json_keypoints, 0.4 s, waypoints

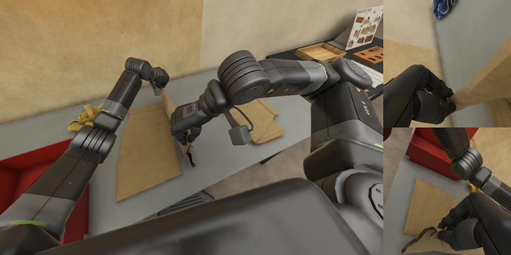R 254 -50 260, 0 0 -100, 21 98 0, 0, tips 15 37 125, 22 51 126, 3 52 127, -13 47 122, -28 49 109. L 677 0 141, 43 20 -88, -42 91 0, 0, tips 15 -39 124, 23 -54 127, 4 -51 127, -12 -47 122, -28 -49 109. Base. Head -14 54. Camera 75 -19 596, 54 -14 -83, -25 -97 1
{"right": {"points": [253.4, -50.4, 380.5, 251.5, -59.9, 260.4, 255.7, -40.4, 260.5], "thumb": [14.7, 37.4, 125.3], "index": [22.1, 51.1, 125.9], "middle": [3.3, 51.9, 127.0], "ring": [-12.8, 47.4, 121.9], "little": [-28.0, 48.9, 108.8]}, "left": {"points": [626.0, -24.6, 247.3, 673.0, 8.7, 141.5, 681.4, -9.4, 141.4], "thumb": [15.1, -38.5, 124.5], "index": [22.5, -54.0, 126.7], "middle": [4.0, -51.5, 126.5], "ring": [-12.5, -47.2, 122.0], "little": [-28.1, -48.8, 108.8]}, "base": [0.0, 0.0, 0.000], "head": [-0.249, 0.950]}

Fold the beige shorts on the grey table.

{"right": {"points": [248.8, -21.5, 358.4, 246.7, -31.8, 238.4, 250.1, -12.1, 238.3], "thumb": [21.0, 82.5, 99.3], "index": [17.6, 25.8, 112.7], "middle": [5.3, 36.5, 118.9], "ring": [-12.5, 47.6, 121.6], "little": [-27.8, 48.8, 108.7]}, "left": {"points": [621.3, 10.4, 238.5, 668.4, 41.3, 132.1, 676.0, 22.8, 132.0], "thumb": [20.7, -79.8, 100.6], "index": [18.3, -27.8, 114.1], "middle": [4.7, -37.4, 118.7], "ring": [-12.5, -47.5, 121.9], "little": [-27.9, -48.7, 108.7]}}
